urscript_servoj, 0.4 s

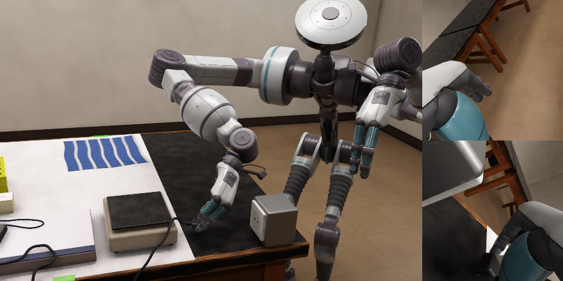R joints -44 144 66 109 35 -71 57, 840 -127 42, 31 -47 -82, 91 41 11, 20, tips 21 29 153, 23 85 155, 9 54 93. L joints 119 53 -53 109 66 -97 47, 763 255 302, 0 0 -100, -100 0 0, 119, tips 22 14 152, 30 -130 154, 6 -130 154. Torso joints 286. Camera 1767 359 693, -83 -42 -36, -47 88 4
servoj([-0.7706, 2.5088, 1.1589, 1.9015, 0.6103, -1.2383, 0.9926]) # right
rq_move(212) # right
set_thumb([0.021, 0.029, 0.153]) # right
set_index([0.023, 0.085, 0.155]) # right
set_middle([0.009, 0.054, 0.093]) # right
servoj([2.0737, 0.9165, -0.9311, 1.9049, 1.1512, -1.6980, 0.8152]) # left
rq_move(0) # left
set_thumb([0.022, 0.014, 0.152]) # left
set_index([0.030, -0.130, 0.154]) # left
set_middle([0.006, -0.130, 0.154]) # left
set_torso([0.286])

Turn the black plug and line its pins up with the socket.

rq_move(253) # right
set_thumb([0.024, 0.060, 0.144]) # right
set_index([0.028, 0.053, 0.144]) # right
set_middle([0.009, 0.054, 0.089]) # right
